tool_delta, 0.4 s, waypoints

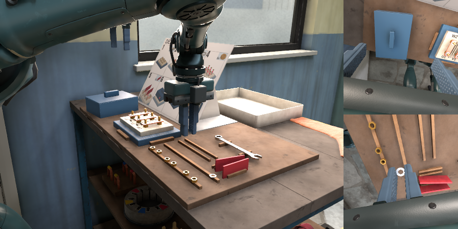R 41 251 655, 0 100 0, 85 0 53, 14. L -190 90 1097, 0 100 0, 53 0 -85, 110. Base. Camera 355, 0 31 95, 100 0 0

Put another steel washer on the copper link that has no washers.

R648491499500500501498 L500500500 B500500500
